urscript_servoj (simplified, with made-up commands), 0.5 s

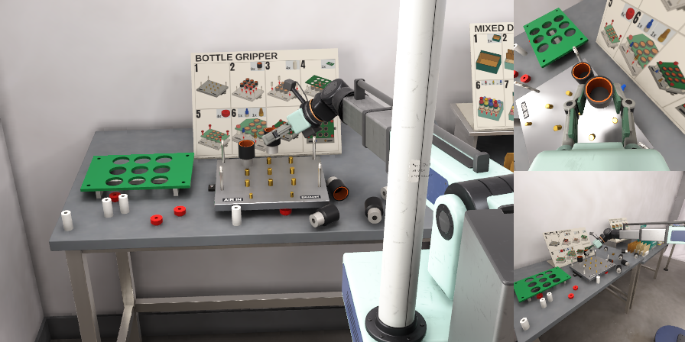R joints -12 83 123 124 49 -54 -62, 824 303 121, 38 70 -60, 83 -54 -10, 43. Torso joints 698. Camera -847 385 923, 88 -2 -48, -4 -100 -3
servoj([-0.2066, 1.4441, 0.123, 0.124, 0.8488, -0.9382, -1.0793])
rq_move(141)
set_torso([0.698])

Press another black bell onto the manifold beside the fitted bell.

servoj([-0.2227, 1.4131, 0.120, 0.120, 0.8933, -0.8644, -1.2159])
rq_move(170)
